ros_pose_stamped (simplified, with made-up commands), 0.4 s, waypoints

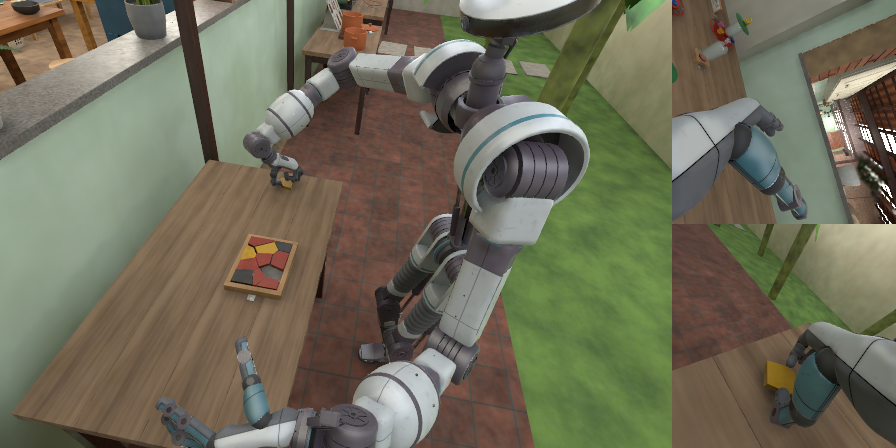R 472 -492 9, -1 -1 -100, -97 -25 1, 24, tips 24 27 133, 25 89 135, 8 55 83. L 607 476 347, 59 -80 13, -80 -54 26, 119, tips 21 13 152, 30 -130 154, 6 -130 154. Base. Camera 474 748 949, -14 -72 -68, -99 11 9
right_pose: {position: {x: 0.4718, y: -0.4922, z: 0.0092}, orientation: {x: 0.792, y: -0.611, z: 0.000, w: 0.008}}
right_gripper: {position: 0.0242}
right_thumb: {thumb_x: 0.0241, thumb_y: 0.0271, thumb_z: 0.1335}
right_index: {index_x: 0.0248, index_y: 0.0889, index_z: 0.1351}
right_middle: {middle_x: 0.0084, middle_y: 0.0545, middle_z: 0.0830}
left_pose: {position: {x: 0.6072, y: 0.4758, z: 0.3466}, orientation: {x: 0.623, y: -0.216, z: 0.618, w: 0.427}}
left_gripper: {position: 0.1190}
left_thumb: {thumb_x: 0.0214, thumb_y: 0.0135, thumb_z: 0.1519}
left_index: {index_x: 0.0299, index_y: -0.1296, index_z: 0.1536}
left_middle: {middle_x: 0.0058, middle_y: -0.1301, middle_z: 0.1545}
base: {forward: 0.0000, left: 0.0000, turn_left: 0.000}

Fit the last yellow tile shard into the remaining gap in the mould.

right_pose: {position: {x: 0.4719, y: -0.4921, z: 0.0173}, orientation: {x: 0.791, y: -0.611, z: 0.000, w: 0.008}}
right_gripper: {position: 0.0092}
right_thumb: {thumb_x: 0.0241, thumb_y: 0.0312, thumb_z: 0.1324}
right_index: {index_x: 0.0253, index_y: 0.0839, index_z: 0.1339}
right_middle: {middle_x: 0.0084, middle_y: 0.0549, middle_z: 0.0844}
left_pose: {position: {x: 0.6072, y: 0.4760, z: 0.3467}, orientation: {x: 0.623, y: -0.217, z: 0.618, w: 0.427}}
base: {forward: 0.0000, left: 0.0002, turn_left: 0.000}
